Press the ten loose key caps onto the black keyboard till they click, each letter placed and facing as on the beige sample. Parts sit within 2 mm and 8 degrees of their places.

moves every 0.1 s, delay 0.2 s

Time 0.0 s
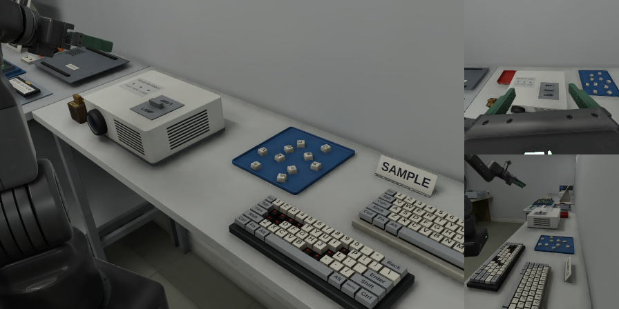C531 R423573486553549569578502438110e418486381

hold
R504501496499500500500
R510504490496499501500
R520509479492498503500
R530515468489497504500
R537518460489497505500
R539519457490498506500
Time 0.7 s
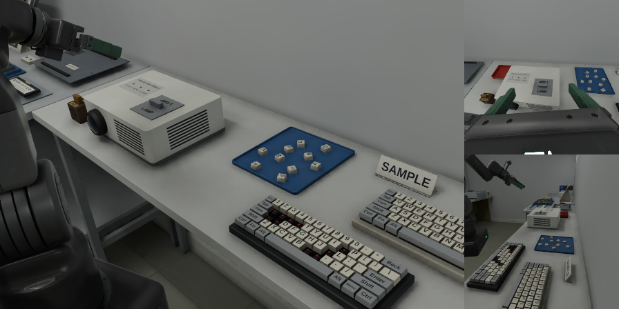C531 R432577478550558564580498440110e421486372

R540519456491499506500
R540519457493501506500
R540519457495503505500
R540520456496505504500
R540520456497507504500
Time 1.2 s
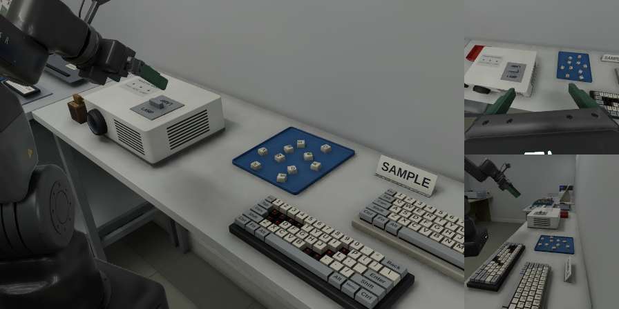C531 R455587455542572555581498441110e417489353

R541520456498509504500
R541519456499510503500
R541519456499511503500
R536517461499510502500
R529512470500507500500
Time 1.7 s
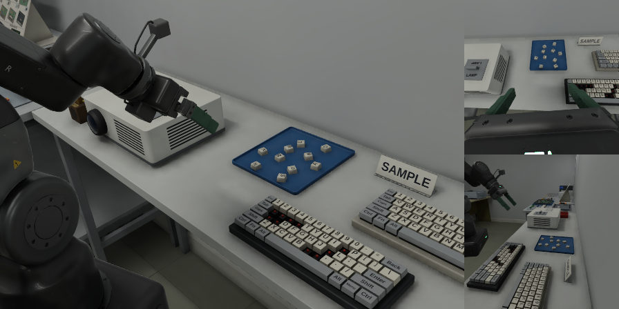C531 R478598432545577546571502429110e407488361

R524509475500505500500
R522509476500505499500
R526511471500507498500
R532514464500509497500
R529513468499508497500
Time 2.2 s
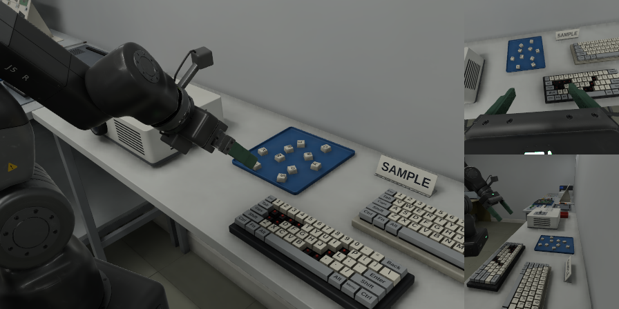C531 R492605417550576542562502422110e414486374

R521509477499506498500
R511504487
R504501495
hold
hold
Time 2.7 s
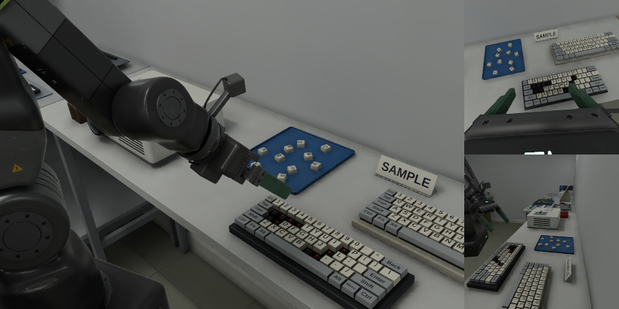C531 R502609407555574537556500417110e425486380

hold
hold
R501515506498500505460
R503529514496499511460
R507532525495498514460
R509529533495498514500
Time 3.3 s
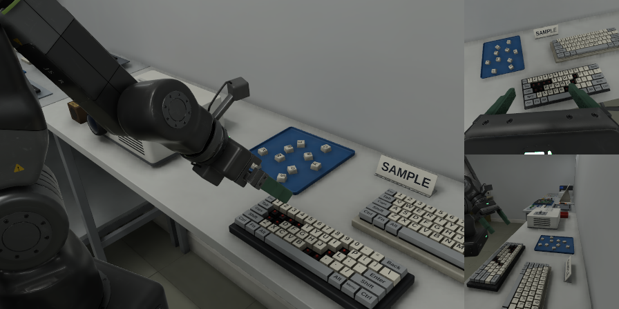C531 R503615410549580535556502417110e433487385

R508523537495499511460
R508517537495500507460
R508509538496500503464
R508504539496500501500e513507517
R507500534497500499500e512506509
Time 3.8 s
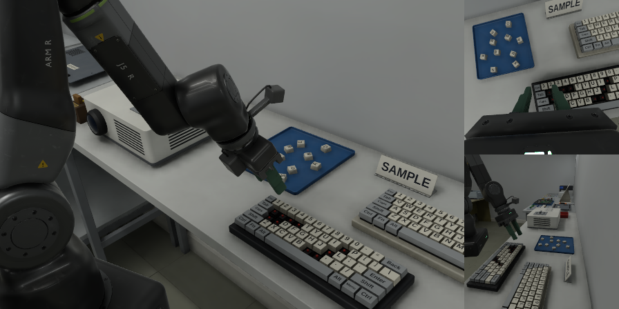C531 R507627430535590526556503417026e449492399

R506499527498501497500e511505504
R504499524499501497500e507504505
R505499525500501496500e506504508
R507499531501501494500e507506511
R508499535502501493500
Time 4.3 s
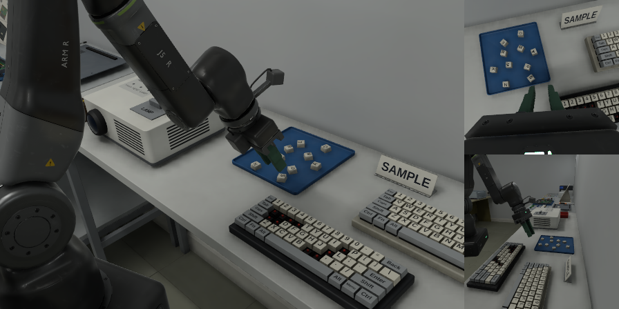C531 R510627446540589522555496416026e455495405

R508503538504502492500
R509506539506502492500
R509511538508501493500
R507514534508501495500
R504517524506500497500
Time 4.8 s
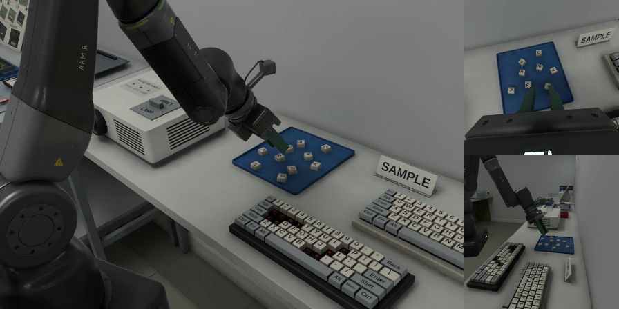C531 R514631467552581528552496414026e462502415

R502516514503500499500
R501509506
hold
R499498499501500500500
hold
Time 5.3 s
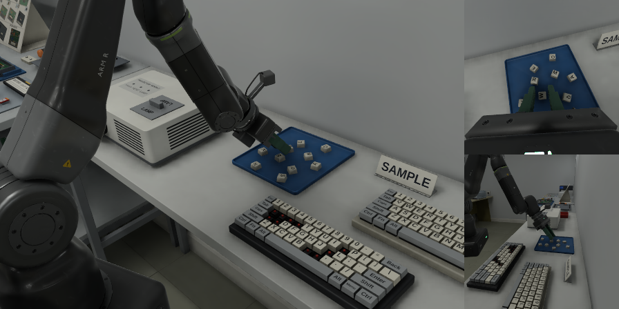C531 R515637474554578532551499414026e467508422

hold
R499505500
R499509499
R499509499
R499505499
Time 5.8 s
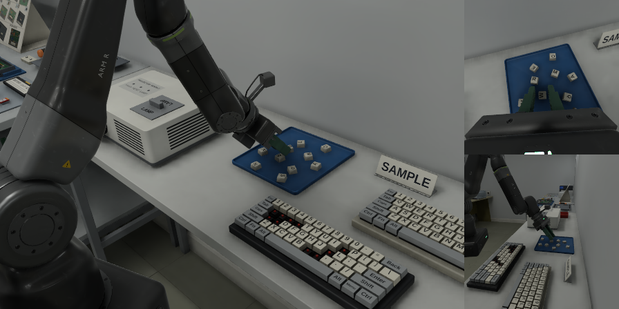C531 R515639474554578532551500414026e469509423

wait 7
R499499499500500500474
hold
hold
hold
R499499500
